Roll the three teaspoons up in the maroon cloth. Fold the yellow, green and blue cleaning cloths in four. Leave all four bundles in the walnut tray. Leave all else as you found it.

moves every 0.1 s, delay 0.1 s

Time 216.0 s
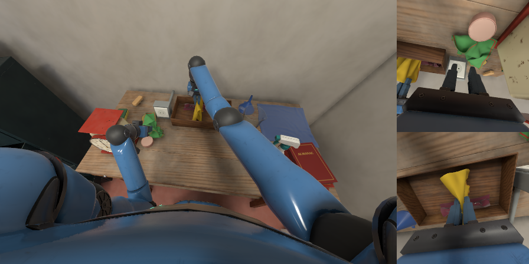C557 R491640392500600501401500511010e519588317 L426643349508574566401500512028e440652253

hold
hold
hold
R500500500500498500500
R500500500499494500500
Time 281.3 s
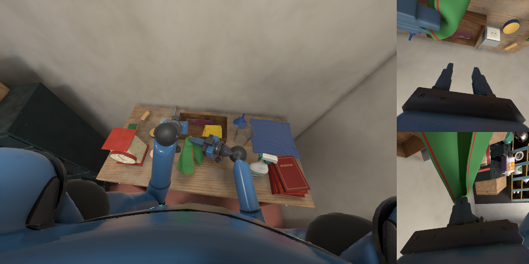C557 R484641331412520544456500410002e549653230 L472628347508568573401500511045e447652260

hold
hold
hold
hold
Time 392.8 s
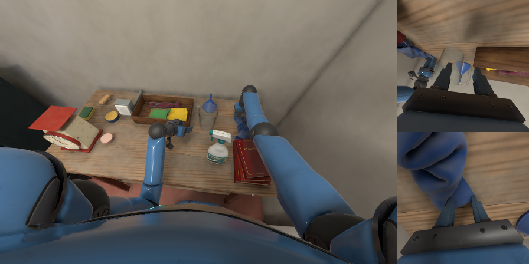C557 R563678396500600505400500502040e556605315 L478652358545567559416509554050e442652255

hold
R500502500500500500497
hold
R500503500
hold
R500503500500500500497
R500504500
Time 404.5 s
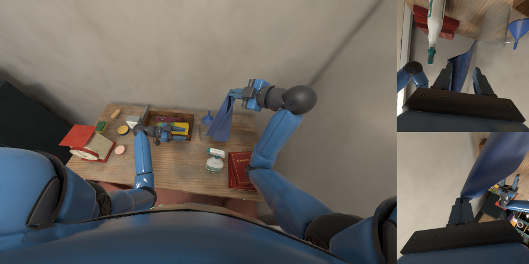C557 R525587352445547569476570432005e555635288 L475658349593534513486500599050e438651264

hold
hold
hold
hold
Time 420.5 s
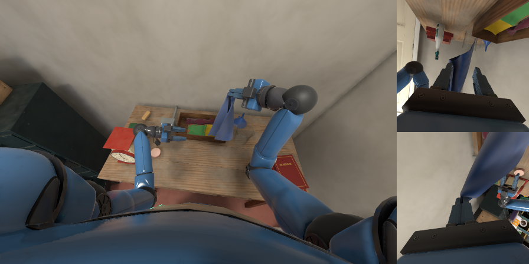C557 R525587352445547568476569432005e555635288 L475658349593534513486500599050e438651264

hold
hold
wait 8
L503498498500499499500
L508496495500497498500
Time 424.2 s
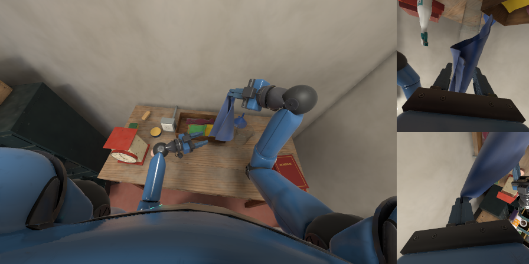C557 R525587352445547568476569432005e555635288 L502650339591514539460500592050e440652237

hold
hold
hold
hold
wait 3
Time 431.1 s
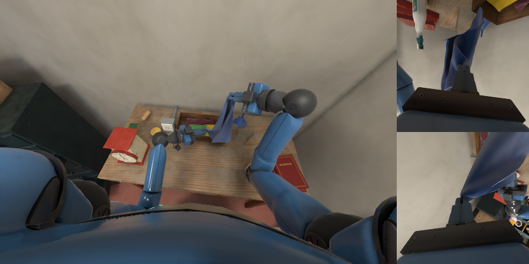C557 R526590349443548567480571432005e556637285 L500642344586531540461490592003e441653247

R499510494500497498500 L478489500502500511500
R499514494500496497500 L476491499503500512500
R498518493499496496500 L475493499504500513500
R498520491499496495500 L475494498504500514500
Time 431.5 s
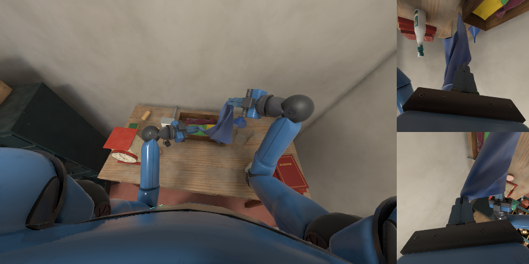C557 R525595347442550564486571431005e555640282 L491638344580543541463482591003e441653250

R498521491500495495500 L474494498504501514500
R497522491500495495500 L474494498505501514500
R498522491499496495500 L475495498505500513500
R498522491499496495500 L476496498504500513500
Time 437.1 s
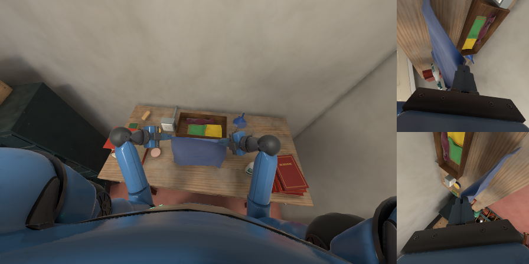C557 R521643329442568545525567430005e549653240 L457644337557569544494450587003e440653250

R502510512501499494500 L501509512501497506500
R502509512501499494500 L501509512502497506500
R503509512501500494500 L502510512502498506500
R502510512500500494500 L502510512502498506500
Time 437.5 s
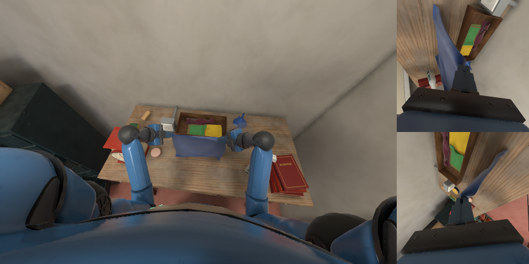C557 R521647334447572545531566431005e549652243 L458648342550573547495448585003e441653251

R502510512500499494500 L501510512502498506500
R502509512501499494500 L501509511501498506500
R501507509501499495500 L501507509501498505500
R501504505 L500504505
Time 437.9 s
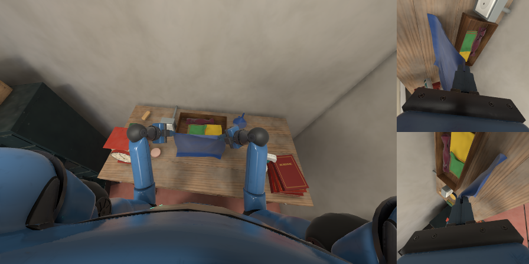C557 R522651340454576545538563432005e549652247 L459653347541576550497446584003e441653252

R501501501500500499500 L500501502
hold
hold
R500500500
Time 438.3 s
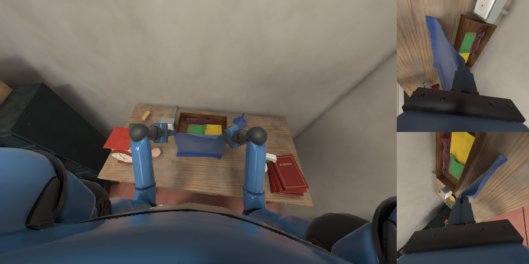C557 R522652340454577545539563432005e549652248 L459653348541576550497446584003e441653252

hold
hold
hold
hold
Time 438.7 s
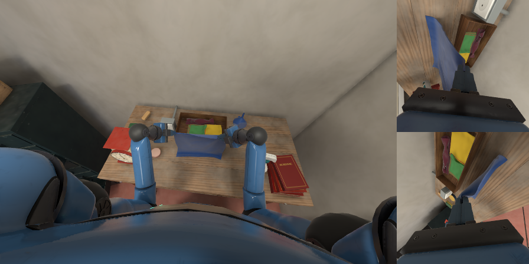C557 R522652340454577545539563432005e549652248 L459653348541576550497446584003e441653252

hold
hold
hold
hold
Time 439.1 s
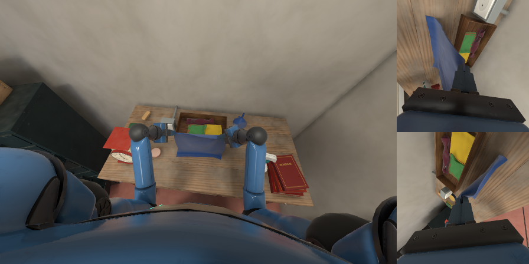C557 R522652340454577545539563432005e549652248 L459653348541576550497446584003e441653252

hold
hold
hold
hold
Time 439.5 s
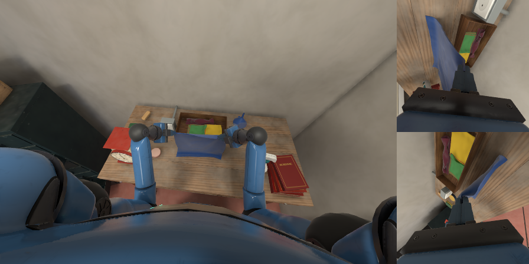C557 R522652340454577545539563432005e549652248 L459653348541576550497446584003e441653252

hold
hold
hold
hold
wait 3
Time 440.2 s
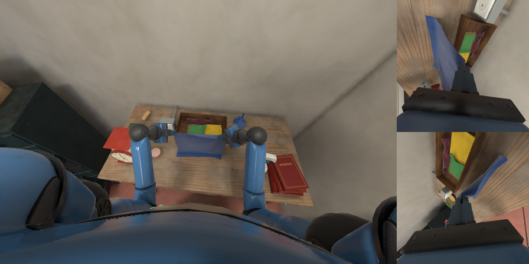C557 R522652340454577545539563432005e549652248 L459653348541576550497446584003e441653252

R500499499 L500498499
R500497499500500501500 L500497498
R500495497500500502500 L499495497500501498500
R500494496500501503500 L499493496500501497500
R499492495500501504500 L499490495500501496500
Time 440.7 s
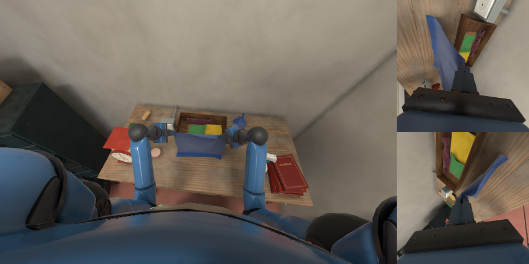C557 R522650339453576545537564432005e549652247 L459651347543575550497446584003e441653252

R499490494501500504500 L499488494500502495500
R499490493500500505500 L498487493500502495500
R499490493500501505500 L499487493500502495500
R499490492500501505500 L499489492500502495500
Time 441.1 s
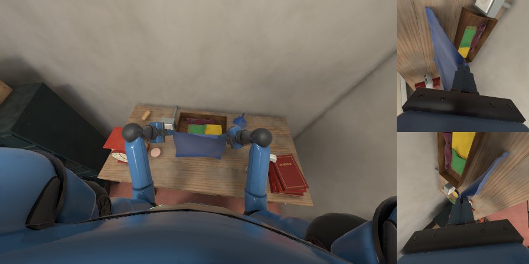C557 R522647337448572546532566432005e549652246 L458647345548573549495446584003e440653253

R499491490500500505500 L499491490499502494500
R499492489499500505500 L499492488499502494500
R498492488499500505500 L498492488500502494500
R498493488499500505500 L498493488499502494500
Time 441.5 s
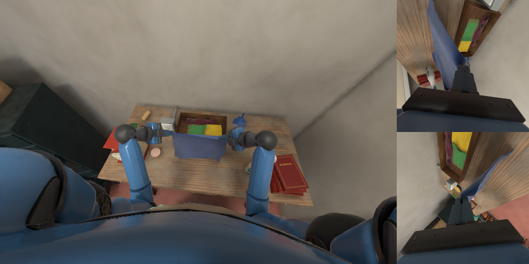C557 R521643333443569546527568431005e549652244 L458643340556568547493447585003e440653252

R498494488499500505500 L498494487499502493500
R498496487499499505500 L498496487499503493500
R498498486499499504500 L498498487499503494500
R498499486499500503500 L499499487499503494500
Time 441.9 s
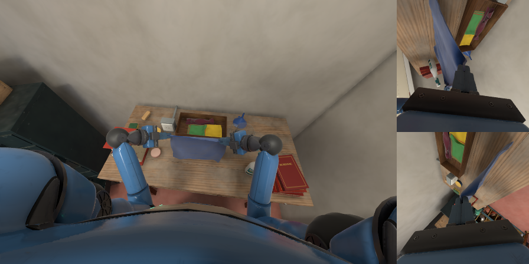C557 R520640327437564544521569430005e549653238 L457640334565562544490449586003e441653249

R499500486498500503500 L499500486499503494500
R499501486498499503500 L498501486498502494500
R498502487498499502500 L498501486498502495500
R498501489499499502500 L498501488499503496500
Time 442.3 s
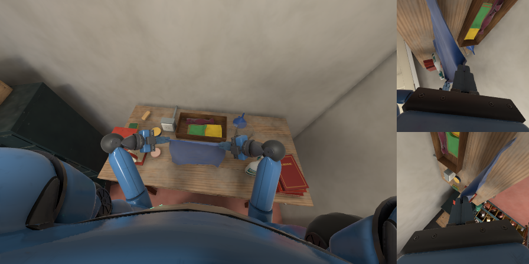C557 R519641321434563542519568429005e548653233 L456640328572557540489452587003e443653245

R499501491499500502500 L499500491499502496500
R500501494499500501500 L499500495499501497500
R500500497 L499500497
L500500498500501499500
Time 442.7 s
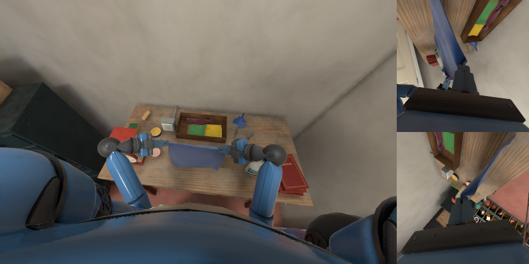C557 R519641317433562541518567428005e548653230 L456640325575554538489453588003e444653244

hold
hold
hold
hold
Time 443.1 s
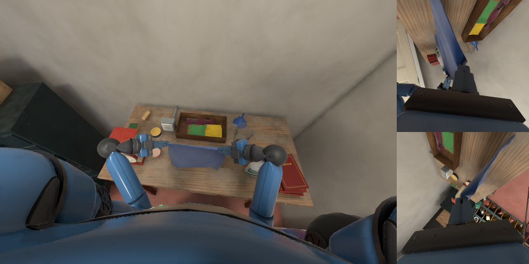C557 R519641317433562540518567428005e548653230 L456640324576553537489453588003e444653243

hold
hold
hold
hold
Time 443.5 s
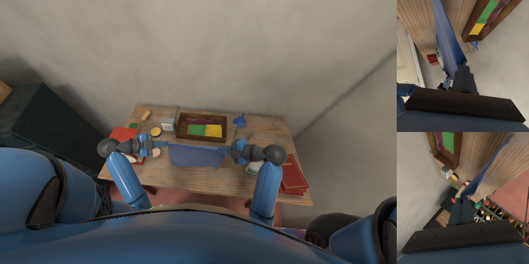C557 R519641317433562540518567428005e548653230 L456640324576553537489453588003e444653243

hold
hold
hold
hold
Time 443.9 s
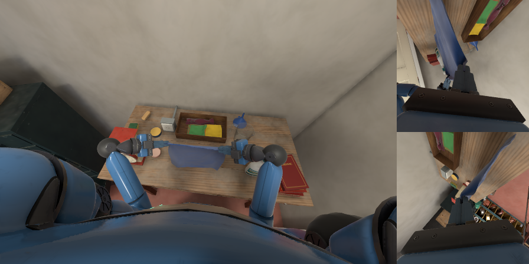C557 R519641317433562540518567428005e548653230 L456640324576553537489453588003e444653243

hold
hold
hold
hold
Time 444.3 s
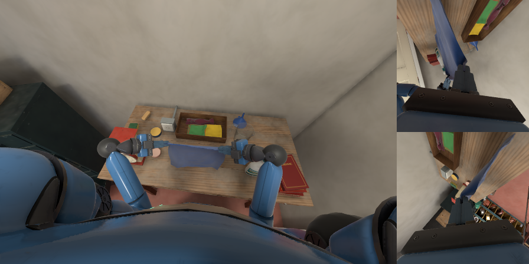C557 R519641317433562540518567428005e548653230 L456640324576553537489453588003e444653243

hold
hold
hold
hold
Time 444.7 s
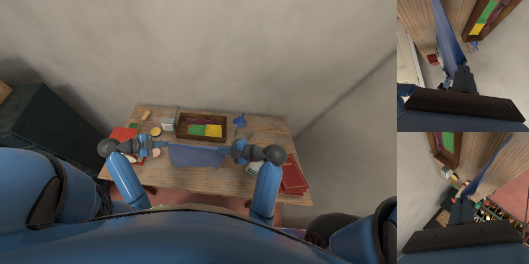C557 R519641317433562540518567428005e548653230 L456640324576553537489453588003e444653243

hold
hold
hold
hold
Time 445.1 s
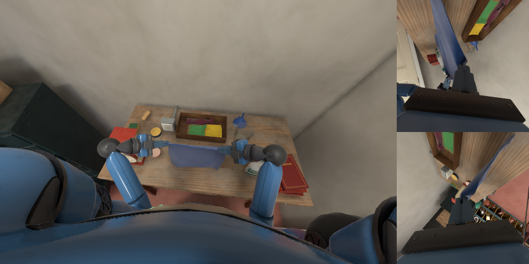C557 R519641317433562540518567428005e548653230 L456640324576553537489453588003e444653243

hold
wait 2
R501501501 L500501502500499502500
R501503503500501498500 L500502504500499503500
R502505506500501496500 L501504506501498506500
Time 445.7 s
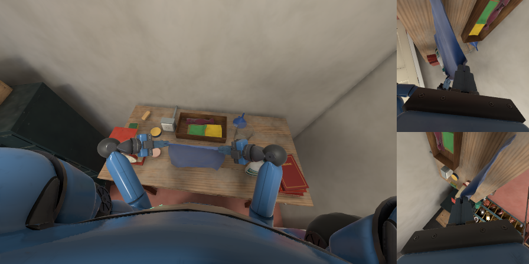C557 R519641317433562540518567428005e548653230 L456641325575554538489453588003e444653243

R502507509501501495500 L501506509502497509500
R502508510501501494500 L501507510502497510500
R502508510501501494500 L501507510502496509500
R502508510501500494500 L501508510502497508500
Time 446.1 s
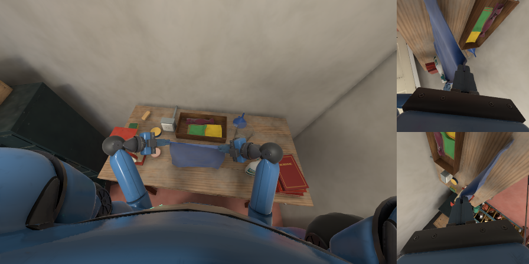C557 R520645321439567542523566429005e548653233 L456644329565563542492450586003e443653243

R502508509501500494500 L501508509501498507500
R502508509501500494500 L501508509501498507500
R501508509501500494500 L501508509501498506500
R501508509501499494500 L501508509501498506500
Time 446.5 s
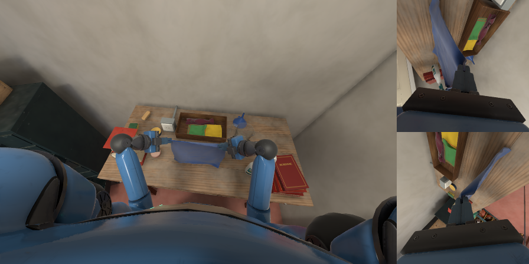C557 R520649326445571543529565430005e549653236 L457648333556569546495447585003e443653243

R502508509501499495500 L501508510501498506500
R502509509501499495500 L501508510501498506500
R502508509501499494500 L501508508501498506500
R501505506 L500506506501498504500
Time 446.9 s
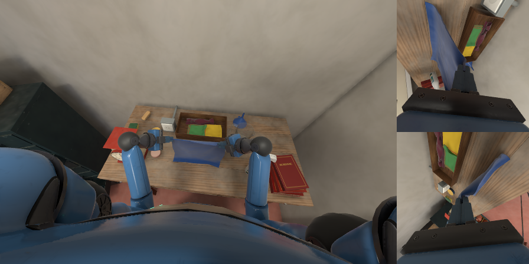C557 R521653330450575543535563431005e549653238 L458652338548573548497446584003e442653244

R500503503501500498500 L500503504500499503500
hold
R501500500500500499500 L500500500
R501500500
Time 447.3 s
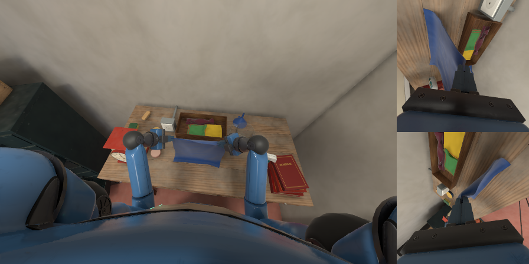C557 R521654331452576544538563432005e549653239 L458653339545575549498446584003e442653244

R500500500
hold
hold
hold
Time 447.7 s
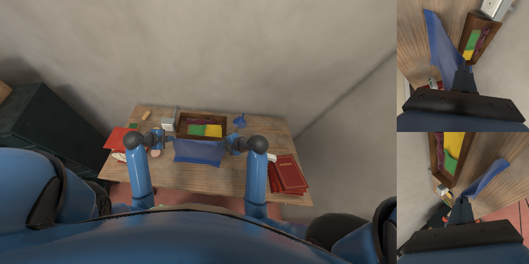C557 R521654332453576544538563432005e549653239 L458653339545575549498446584003e442653244

hold
hold
hold
hold
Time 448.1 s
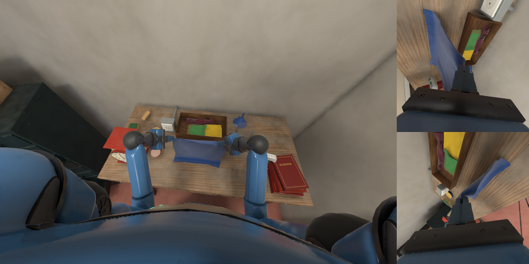C557 R521654332453576544538563432005e549653239 L458653339545575549498446584003e442653244

hold
hold
hold
R500502502500500499500 L500502502500500501500
R500505505500499497500 L500505505500499502500
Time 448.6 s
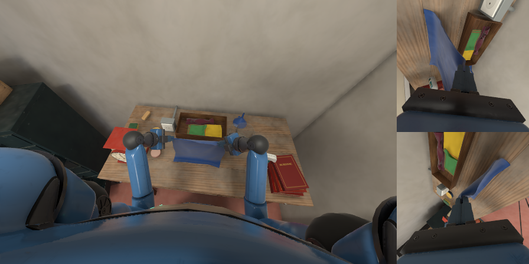C557 R521654332453576544538562432005e549653239 L458653339545575549498446584003e442653244

R501509510500498495500 L500509510500499503500
R501513514500498493500 L501513513500499505500
R500515515500498493500 L501515515501498506500
R501515515500498493500 L500515516501498506500
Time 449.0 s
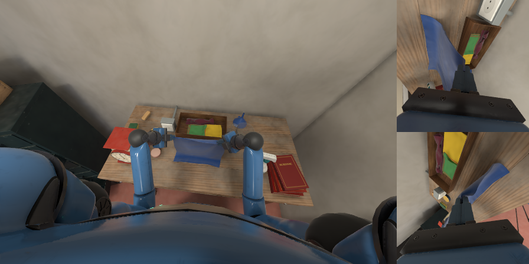C557 R521659337458580542545559433005e548652242 L458658344539577550500446584003e442653246

R501514515500497493500 L500514515500498506500
R501514515500497492500 L501514514500498506500
R501514515500498492500 L501515514501498505500
R501515515499498493500 L500515515501498505500
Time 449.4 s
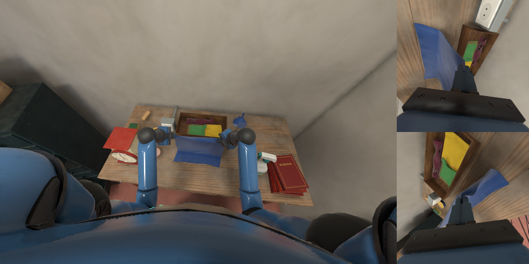C557 R522667344467585540555552435005e547652249 L458666352530580551502445584003e441653249

R501515515499497494500 L500514515500499504500
R501515514499497494500 L500514515500499503500
R501514514499497493500 L500515514500499504500
R500514514499497494500 L501515514500499504500
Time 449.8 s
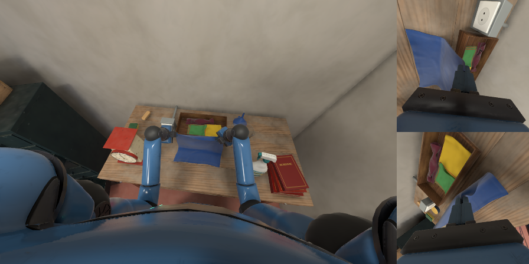C557 R522674351473589537562545436005e546650255 L458673359524582552504446584003e442653253

R501514514498497494500 L500515514500499503500
R501515514498497494500 L500515513500499503500
R500514512498496494500 L500514512500499503500
R500514509498496493500 L500515509501500503500
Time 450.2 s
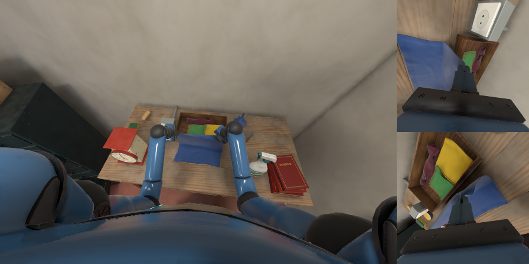C557 R522680357479592533569538439005e545649262 L458679365519583552505446584003e442652257

R499513501498496493500 L499516502502500502500
R499512494497495494500 L497515495502499502500
R498512487496494495500 L497514489503499501500
R497511484496495495500 L497513486504500500500
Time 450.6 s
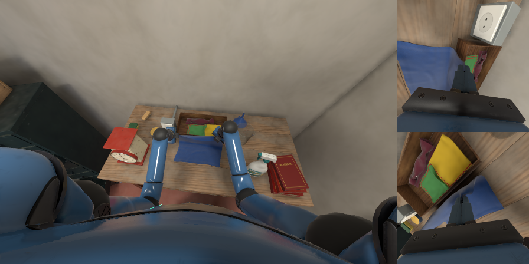C557 R522686355486595527577528443005e544648262 L458687363517582555506444583003e442653253

R497510483496496495500 L497512485504500500500
R497509482496496496500 L497511484504500500500
R497509482496497497500 L497511483504500499500
R498510482495497497500 L497511484504500499500
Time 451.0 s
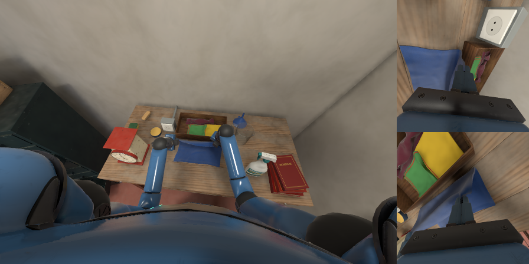C557 R520691348491597521582520446005e543649259 L456692356518579559506439579003e441653242

R498511482495497497500 L497512485504500500500
R498513483496497498500 L497513485504499500500
R498515484497498498500 L498514486504499499500
R497515485497498498500 L498514487503500499500
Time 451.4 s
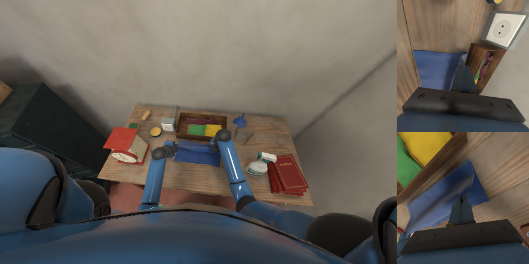C557 R519697340494599515585513448005e543650255 L455698350518575564504434575003e441652233

R497516486497498498500 L498514487503500500500
R498516486497498498500 L498515487503500500500
R499516487497498499500 L499516488503500500500
R499517487496498499500 L499516489503500500500
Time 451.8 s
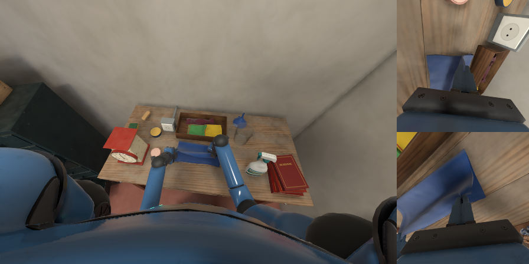C557 R518704334496599510586509450005e544651252 L454705344518572567504431572003e441650226

R498518488496498498500 L499516490502500499500
R498517489497499498500 L498515491502500499500
R499512492498499499500 L499511494502500500500
R500507495 L500506496
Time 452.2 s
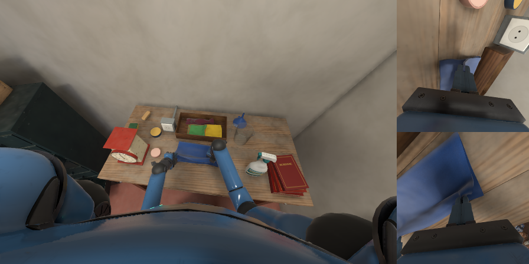C557 R518711329498600505587505452005e544651250 L454711341518570569504429570003e441649223

R500503498 L500502498
L500501499
R500500500
hold
R500500500
R500501499 L499501499501500500500
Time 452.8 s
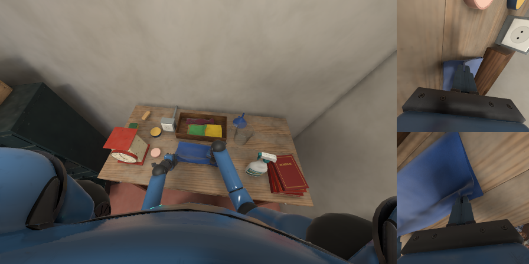C557 R518712329498600505588504452005e544651250 L454712340518570569504429570003e441649222

R500502498499500499500 L499502499
R500504496498500499500 L500504498501500499500
R500506495498500499500 L499506497502500499500
R500507495498500499500 L499508496
